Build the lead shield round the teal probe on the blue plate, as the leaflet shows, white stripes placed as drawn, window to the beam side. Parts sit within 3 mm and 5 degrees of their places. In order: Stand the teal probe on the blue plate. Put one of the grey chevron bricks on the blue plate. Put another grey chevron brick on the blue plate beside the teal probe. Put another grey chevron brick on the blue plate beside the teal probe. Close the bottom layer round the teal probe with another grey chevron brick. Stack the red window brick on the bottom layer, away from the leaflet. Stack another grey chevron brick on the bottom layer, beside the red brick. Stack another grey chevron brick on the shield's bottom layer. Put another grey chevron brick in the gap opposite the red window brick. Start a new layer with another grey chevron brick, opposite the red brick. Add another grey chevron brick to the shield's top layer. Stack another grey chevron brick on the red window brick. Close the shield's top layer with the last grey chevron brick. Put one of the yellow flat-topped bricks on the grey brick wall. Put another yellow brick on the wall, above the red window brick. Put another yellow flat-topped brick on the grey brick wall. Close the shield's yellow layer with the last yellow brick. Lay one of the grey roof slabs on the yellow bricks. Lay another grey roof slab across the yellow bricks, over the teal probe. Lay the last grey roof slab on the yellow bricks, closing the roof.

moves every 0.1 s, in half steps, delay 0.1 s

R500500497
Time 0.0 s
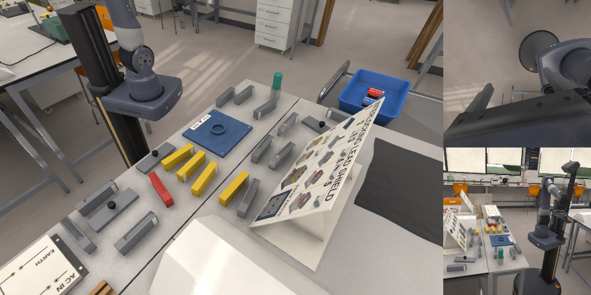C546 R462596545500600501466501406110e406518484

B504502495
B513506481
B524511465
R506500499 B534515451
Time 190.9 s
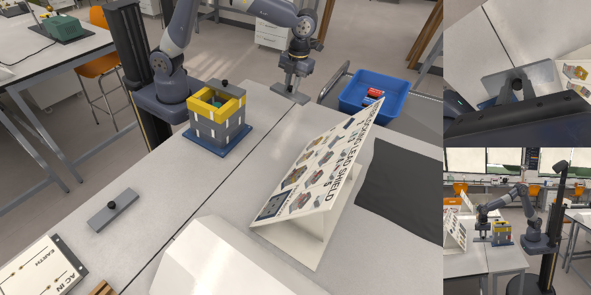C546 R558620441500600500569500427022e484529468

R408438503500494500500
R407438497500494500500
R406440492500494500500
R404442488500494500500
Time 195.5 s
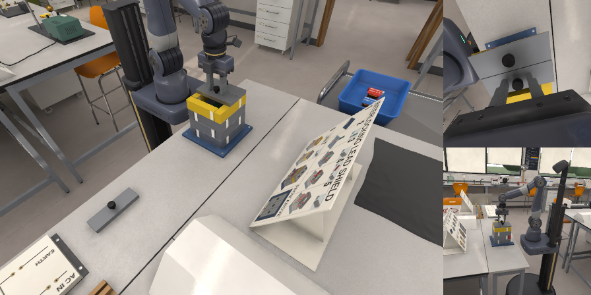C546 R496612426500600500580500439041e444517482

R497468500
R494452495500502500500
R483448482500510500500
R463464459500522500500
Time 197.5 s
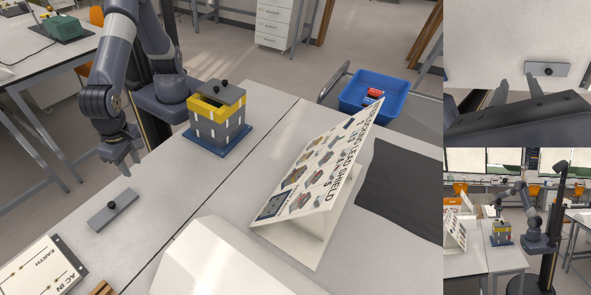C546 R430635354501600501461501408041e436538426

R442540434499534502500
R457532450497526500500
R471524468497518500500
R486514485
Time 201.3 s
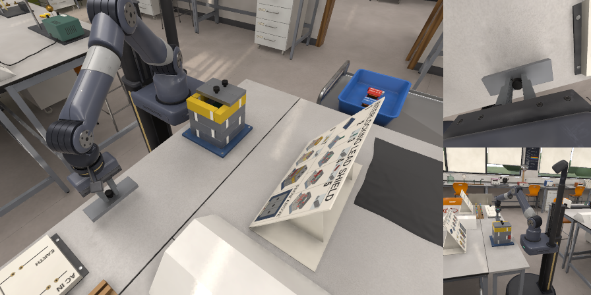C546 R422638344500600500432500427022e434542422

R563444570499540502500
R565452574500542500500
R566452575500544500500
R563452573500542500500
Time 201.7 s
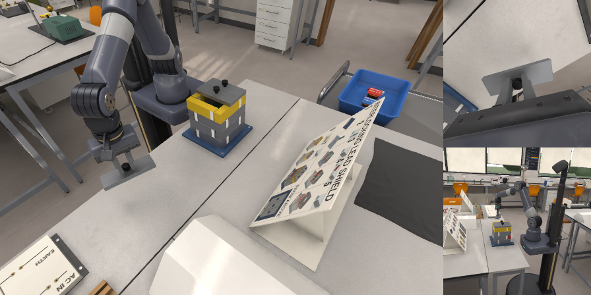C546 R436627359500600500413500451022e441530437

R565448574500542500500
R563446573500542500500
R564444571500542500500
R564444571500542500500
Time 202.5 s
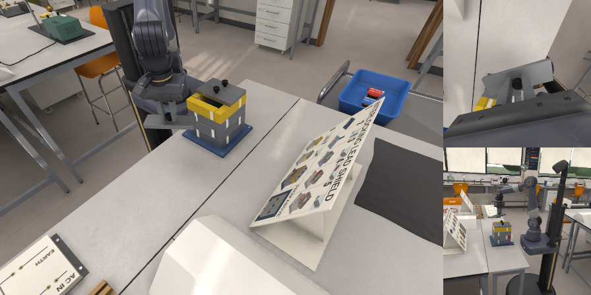C546 R465608391499600500401499515022e447519469

R568470576498544499500
R563482573500542497500
R559490567501540498500
R551496556500532500500
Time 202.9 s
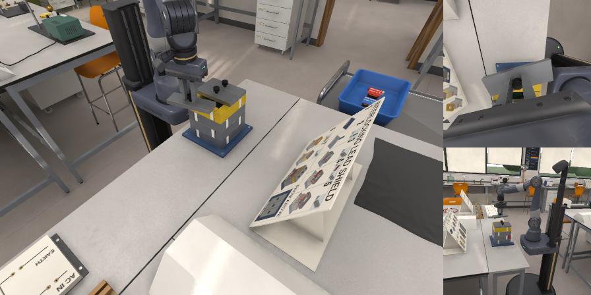C546 R478604405500600499410500543022e445518478

R539498542500524500500
R522500524501514498500
R512502511501508498500
hold
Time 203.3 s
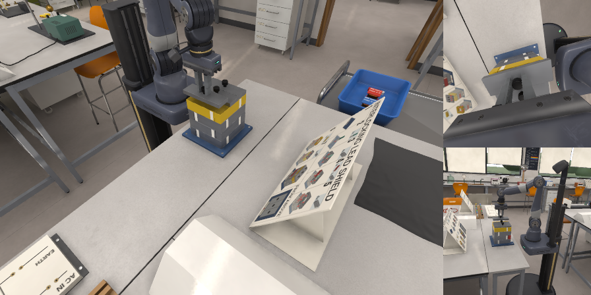C546 R487606415500600500420500560022e444518482

hold
R500492500
hold
R500492500
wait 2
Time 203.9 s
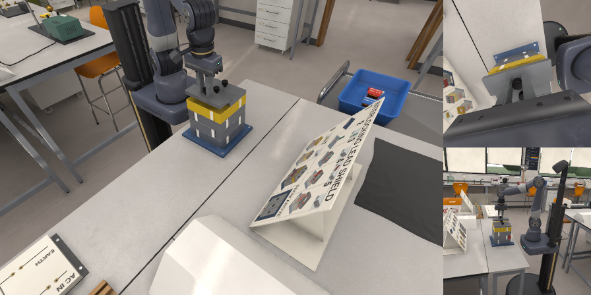C546 R487606415500600500421500561022e444518481

hold
R497492500
R496492499
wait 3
R499500502
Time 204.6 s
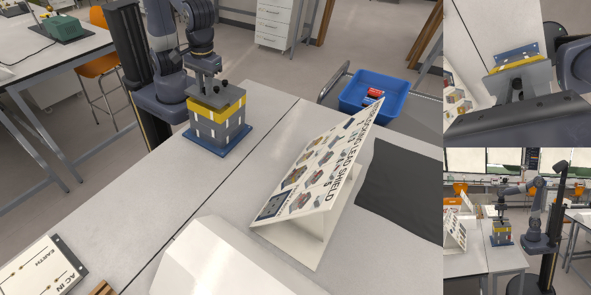C546 R487606415500600500421500561022e444518481

R499508502
R500514503
R500516503
R500512503
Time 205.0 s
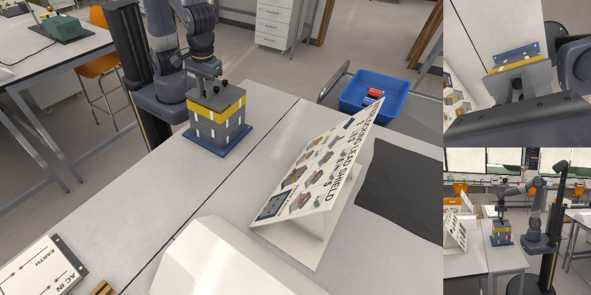C546 R487611415500600500421500561022e445518480

R499502502
hold
hold
R499494502
R500494503
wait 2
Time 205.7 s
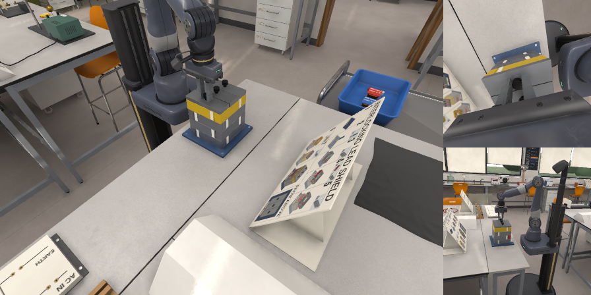C546 R487612415500600500421500561022e445518480

hold
R500492500
hold
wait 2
R497500500500500500539
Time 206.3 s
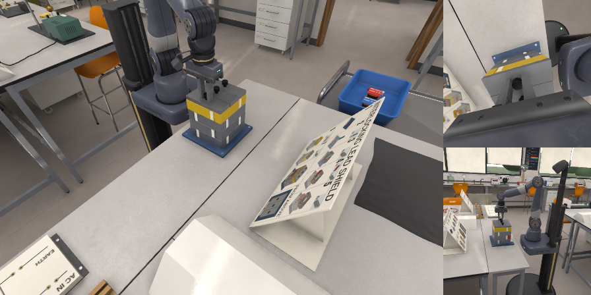C546 R487612415500600500421500561022e445518480

hold
hold
hold
hold
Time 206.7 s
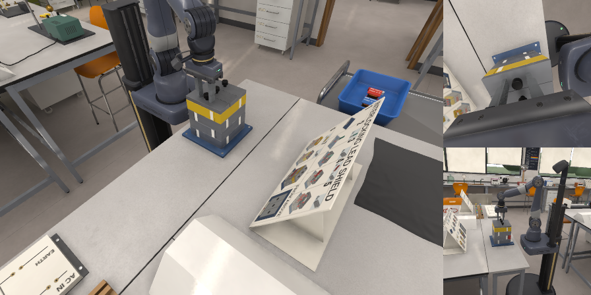C546 R487612415500600500421500561044e445518480

hold
hold
hold
R500494500
R500482500
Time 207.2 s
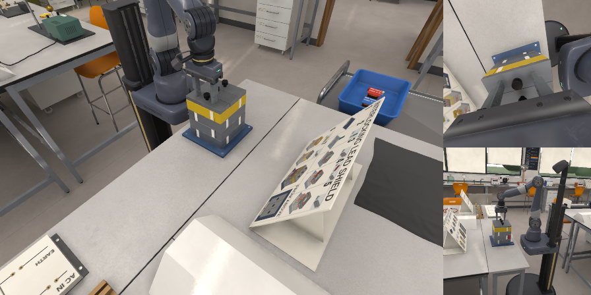C546 R487612415500600500421500561061e445518480

R500464500
R500440500
R496428505
R489430514
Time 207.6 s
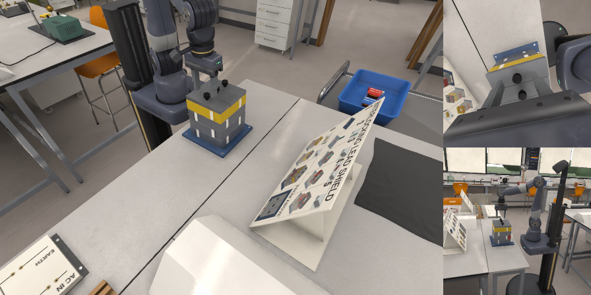C546 R487602415500600500421500561061e443518484

R483438522
R484452525
R486468522
R490484513
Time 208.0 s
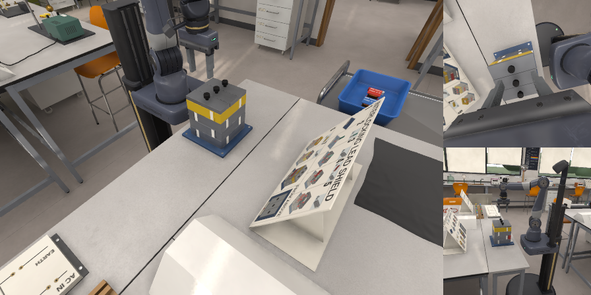C546 R484590420500600500421501561061e438518491

hold
hold
R500500500
hold
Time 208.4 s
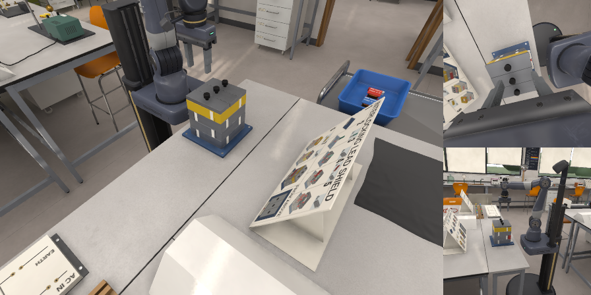C546 R483588422500600500421500561061e438518492

hold
hold
hold
hold
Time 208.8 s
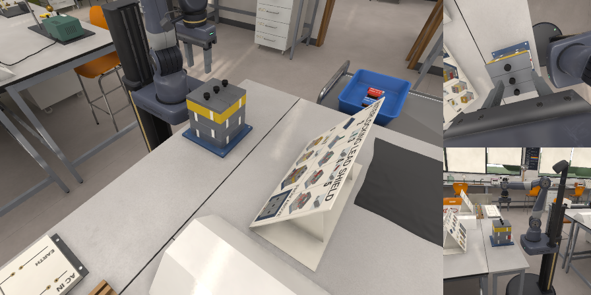C546 R483588422500600500421500561061e438518492

hold
hold
hold
hold
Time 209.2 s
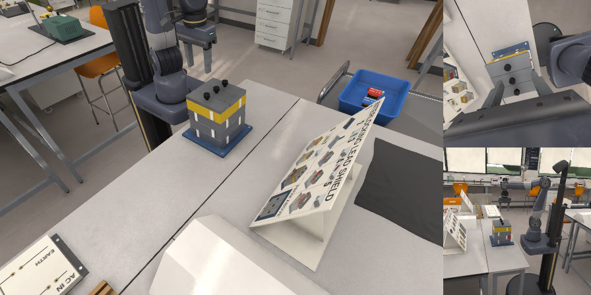C546 R483588422500600500421500561061e438518492

done
